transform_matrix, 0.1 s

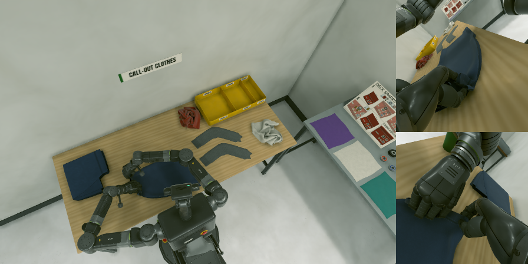R 496 202 51, 0 -8 -100, 0 100 -8, 0, tips 16 51 119, 20 60 126, 4 55 125, -13 51 122, -28 53 109. L 390 210 16, 0 -16 -99, 1 99 -16, 0, tips 18 -48 119, 20 -63 125, 4 -59 124, -12 -58 122, -28 -60 109. Base. Camera -162 100 1736, 40 -25 -88, -46 -89 4
right matrix: -1.000 0.004 0.001 0.496 0.004 0.997 -0.078 0.202 -0.002 -0.078 -0.997 0.051; gripper: 0.000; thumb: 0.016 0.051 0.119; index: 0.020 0.060 0.126; middle: 0.004 0.055 0.125; ring: -0.013 0.051 0.122; little: -0.028 0.053 0.109
left matrix: -1.000 0.007 0.000 0.390 0.007 0.987 -0.162 0.210 -0.001 -0.162 -0.987 0.016; gripper: 0.000; thumb: 0.018 -0.048 0.119; index: 0.020 -0.063 0.125; middle: 0.004 -0.059 0.124; ring: -0.012 -0.058 0.122; little: -0.028 -0.060 0.109
base: 0.000 0.000 0.000

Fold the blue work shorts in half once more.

right matrix: -1.000 0.004 0.001 0.497 0.004 0.997 -0.078 0.202 -0.001 -0.078 -0.997 0.051; thumb: 0.020 0.074 0.105; index: 0.020 0.035 0.115; middle: 0.004 0.046 0.120; ring: -0.013 0.051 0.121
left matrix: -1.000 0.007 -0.004 0.389 0.008 0.987 -0.160 0.207 0.003 -0.160 -0.987 0.012; thumb: 0.020 -0.070 0.107; index: 0.020 -0.042 0.117; middle: 0.004 -0.050 0.121; ring: -0.012 -0.057 0.122
